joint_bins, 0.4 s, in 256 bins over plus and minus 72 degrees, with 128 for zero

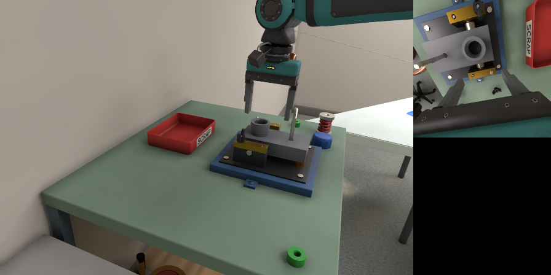R joints 0 11 88 0 81 75, 772 0 948, 0 0 -100, 97 26 0, 84. Camera 467 611 1190, 56 -71 -43, -77 -63 4

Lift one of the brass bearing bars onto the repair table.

128 128 129 128 127 128 194
